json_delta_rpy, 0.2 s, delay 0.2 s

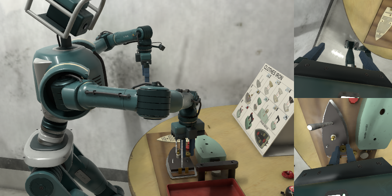R 440 -174 850, 0 0 -100, 98 19 0, 20. L 341 297 1009, 0 1 -100, 0 -100 -1, 110. Base. Camera 203 -1235 1467, 9 93 -35, 99 -10 -4

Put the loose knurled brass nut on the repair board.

{"right": {"position": {"x": 11.1, "y": -3.0, "z": 4.5}, "rotation": {"roll": -0.2, "pitch": 0.1, "yaw": -13.2}, "grip": 0.00}}
